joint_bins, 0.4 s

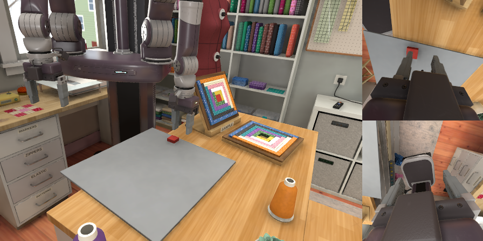R joints -18 2 47 105 0 27 18, 332 -103 861, 0 0 -100, 0 -100 0, 94. L joints 37 20 43 120 7 -2 112, 235 321 769, 0 0 -100, 42 91 0, 47. Torso joints 641. Base. Camera 967 407 1130, -90 -11 -41, -15 99 5

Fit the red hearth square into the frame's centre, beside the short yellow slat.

128 136 111 139 128 127 129 255 111 95 172 110 135 135 139 127 124 128 128 128
